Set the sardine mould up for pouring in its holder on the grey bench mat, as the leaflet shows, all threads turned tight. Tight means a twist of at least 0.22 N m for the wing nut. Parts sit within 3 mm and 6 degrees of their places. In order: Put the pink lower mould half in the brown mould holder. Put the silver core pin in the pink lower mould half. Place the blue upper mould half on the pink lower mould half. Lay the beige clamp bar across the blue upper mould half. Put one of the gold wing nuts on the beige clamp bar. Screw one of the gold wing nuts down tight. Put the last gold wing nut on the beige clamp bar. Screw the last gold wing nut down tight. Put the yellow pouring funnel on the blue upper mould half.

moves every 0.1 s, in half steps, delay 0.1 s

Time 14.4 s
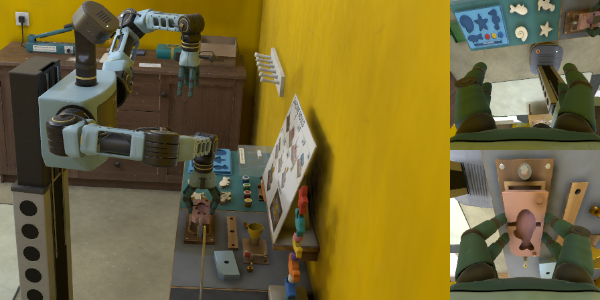C524 R494738671499600500600501502049t519468630i519533631m481533631r481468631e466659603 L476663747500600500489500401112t519566631i519434631m481434631r481566631e419622796

R497542499
R496536498
R496528498
hold
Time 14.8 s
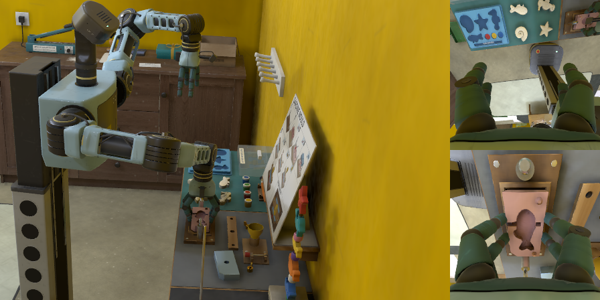C524 R494746671499600500600501502049t519468630i519533631m481533631r481468631e467663605 L476663747500600500489500401112t519566631i519434631m481434631r481566631e419622796

hold
R497500499
hold
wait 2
Rt500520495i500468490m500468490r500531490
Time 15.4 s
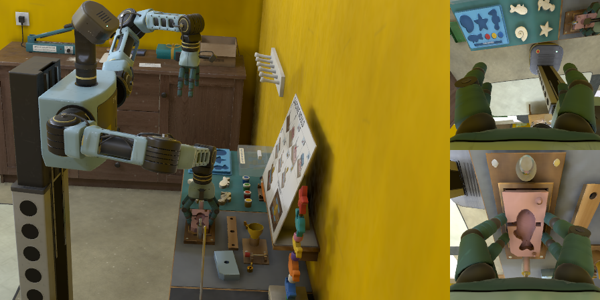C524 R493747671500600500600500502050t519468630i519534631m481533631r481468631e467664605 L476663747500600500489500401112t519566631i519434631m481434631r481566631e419622796

R499496498t500507499i500489498m500489498r500511498
Rt500499500i500501500m500501500r500499500
R498490497502502499500t500497500i500503500m500503500r500497500
R501470494501512497500t500495500i500504500m500504500r500495500
R507452488501530497500t500492500i500507500m500507500r500492500
R514446478501562497500i500505500m500505500r500494500
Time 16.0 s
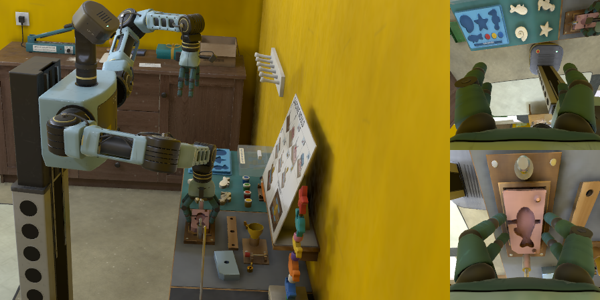C524 R494744671501600500600499498058t519463630i519537631m481537631r481464631e466663604 L476663747500600500489500401112t519566631i519434631m481434631r481566631e419622796

R520452469502590496500t500497501i500503500m500503500e492470477
R528464462503610493500r500499500
R530474458504620492500
R530482458506624494500
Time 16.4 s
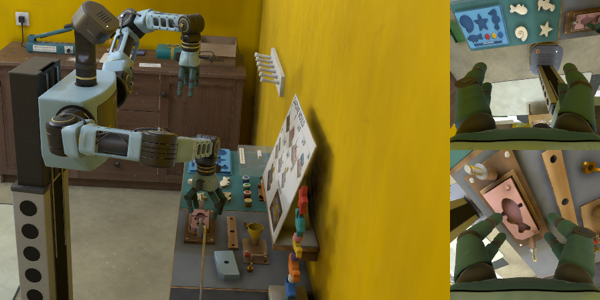C524 R498737666504600500585497448066t519459631i519541631m481541631r481459631e465658600 L476663747500600500489500401112t519566631i519434631m481434631r481566631e419622796

R530488458507626493500
R530490458507626493500
R530492458509626492500e489494476
R530492458512626492500e489494476
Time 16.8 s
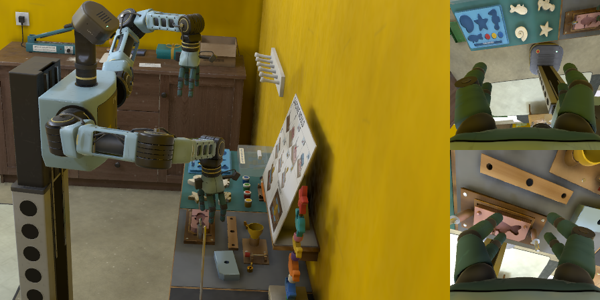C524 R504734659508600500527498404066t519459631i519541631m481541631r481459631e463657596 L476663747500600500489500401112t519566631i519434631m481434631r481566631e419622796

R530494458513624494500e491492482
R530494458514624493500
R530494458514624493500
R532492457516626492500
